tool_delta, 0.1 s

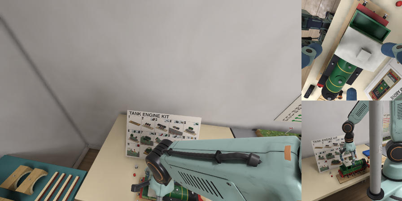R 38 545 126, 1 100 0, 18 -1 98, 96, tips 0 -56 146, 49 28 147, -49 28 146. Base. Camera 716, 0 63 78, 100 0 0

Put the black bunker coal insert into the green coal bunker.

R466519488500500500501t500500500i500500500m500500500 B500500500
